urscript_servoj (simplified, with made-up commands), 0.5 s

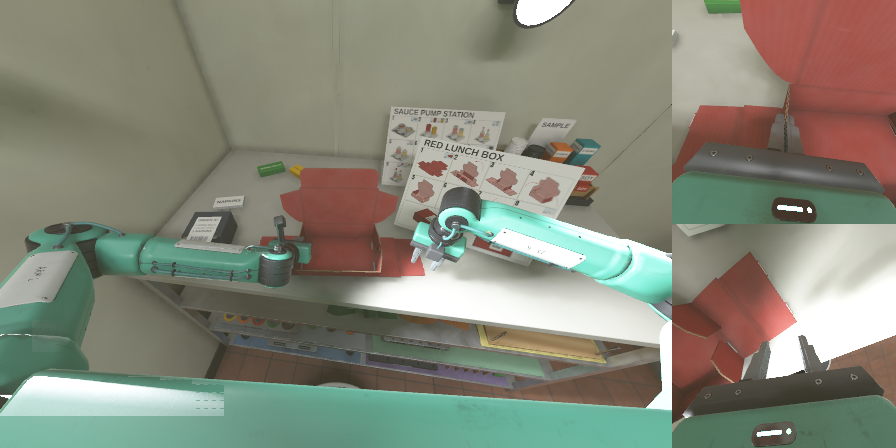R joints 66 53 -75 122 -107 90 -90, 482 -217 78, 6 3 -100, -39 -92 -5, 42. L joints 68 44 -102 125 4 -77 95, 562 141 46, 82 -6 -57, -8 -100 -1, 2. Torso joints 687. Base. Head 3 47. Camera 132 5 598, 68 4 -74, 5 -100 0
right: servoj([1.1554, 0.9251, -1.3162, 2.1354, -1.8630, 1.5769, -1.5728])
right: rq_move(158)
left: servoj([1.1853, 0.7614, -1.7731, 2.1872, 0.0695, -1.3446, 1.6564])
left: rq_move(250)
set_torso([0.687])
set_base([0.000, 0.000, 0.0000])
set_head([0.0542, 0.8262])

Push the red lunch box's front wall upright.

right: servoj([1.1163, 0.7588, -1.2651, 2.2829, -1.9878, 1.6022, -0.7053])
left: servoj([1.1574, 0.7460, -1.7860, 2.1684, 0.0070, -1.3592, 1.6870])
left: rq_move(255)
set_base([0.000, 0.000, -0.0001])
